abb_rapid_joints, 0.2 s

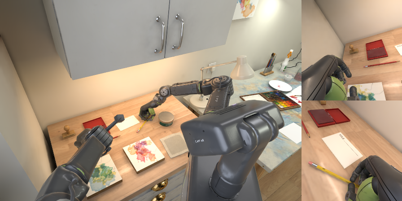R joints 62 106 -85 98 118 -38 -4, 337 -527 -3, -7 35 -93, 97 -19 -14, 0, tips 18 37 106, 19 53 107, 6 44 66, -10 40 59, -21 39 54. L joints 127 2 -116 98 -97 39 -92, 450 -158 168, -2 -23 -97, -91 40 -7, 12, tips 17 -28 106, 17 -65 107, 6 -43 74, -10 -40 66, -21 -39 59. Torso joints 383. Camera 149 272 774, 16 -78 -60, -97 -23 4
T_ROB_R: MoveAbsJ [62.1,105.8,-85.5,98.3,117.6,-38.0,-4.2], vmax, fine, tool0;
T_ROB_R: g_MoveTo 0.0;
T_ROB_R: Set_thumb [17.7,36.8,105.7];
T_ROB_R: Set_index [19.0,53.3,107.2];
T_ROB_R: Set_middle [6.4,43.7,66.5];
T_ROB_R: Set_ring [-9.6,39.6,59.4];
T_ROB_R: Set_little [-21.2,39.4,53.9];
T_ROB_L: MoveAbsJ [126.9,1.6,-115.6,97.6,-96.9,39.2,-92.5], vmax, fine, tool0;
T_ROB_L: g_MoveTo 11.5;
T_ROB_L: Set_thumb [17.1,-27.7,105.7];
T_ROB_L: Set_index [17.5,-65.4,107.1];
T_ROB_L: Set_middle [6.1,-43.1,73.5];
T_ROB_L: Set_ring [-9.9,-39.8,65.8];
T_ROB_L: Set_little [-21.3,-39.1,59.1];
Set_torso [382.9];

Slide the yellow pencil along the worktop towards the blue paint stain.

T_ROB_R: MoveAbsJ [65.8,102.5,-87.7,85.6,127.2,-46.3,-21.1], vmax, fine, tool0;
T_ROB_R: Set_thumb [18.6,41.5,103.4];
T_ROB_R: Set_index [20.0,50.1,105.1];
T_ROB_R: Set_middle [6.4,43.7,64.5];
T_ROB_R: Set_ring [-9.7,40.1,57.7];
T_ROB_R: Set_little [-21.1,40.3,52.6];
T_ROB_L: MoveAbsJ [120.3,-0.4,-116.3,92.0,-101.4,33.8,-95.5], vmax, fine, tool0;
T_ROB_L: g_MoveTo 12.3;
T_ROB_L: Set_thumb [17.1,-27.9,105.5];
T_ROB_L: Set_index [16.8,-66.7,107.3];
T_ROB_L: Set_middle [6.1,-43.2,74.2];
T_ROB_L: Set_ring [-9.9,-39.9,66.3];
T_ROB_L: Set_little [-20.9,-39.1,59.0];
